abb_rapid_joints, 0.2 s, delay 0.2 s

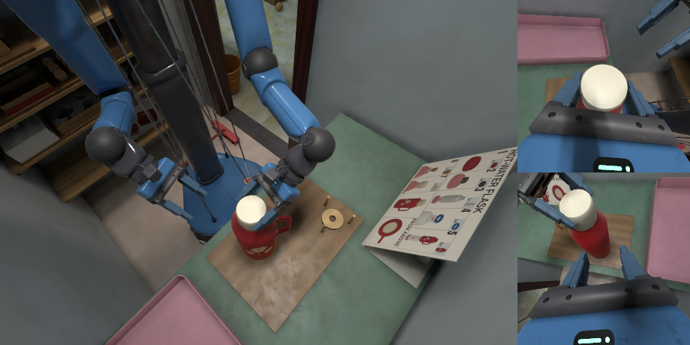R joints 17 -19 135 28 -81 144, 434 -214 310, 64 29 -71, 41 -91 0, 56. L joints -19 26 75 51 -90 104, 535 -120 290, -13 -78 -62, -99 16 0, 74. Torso joints 830. Base. Camera 741 -228 867, -41 29 -86, 65 75 -6
T_ROB_R: MoveAbsJ [16.8,-18.7,135.1,28.2,-80.7,143.6], vmax, fine, tool0;
T_ROB_R: g_MoveTo 56.3;
T_ROB_L: MoveAbsJ [-18.6,25.8,75.0,51.1,-89.5,104.0], vmax, fine, tool0;
T_ROB_L: g_MoveTo 74.4;
Set_torso [830.5];
Set_base [0.0,0.0,0.0];

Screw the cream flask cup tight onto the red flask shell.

T_ROB_L: MoveAbsJ [-18.6,25.8,75.0,50.6,-89.7,104.1], vmax, fine, tool0;
T_ROB_L: g_MoveTo 94.0;
Set_base [0.0,-0.1,0.0];
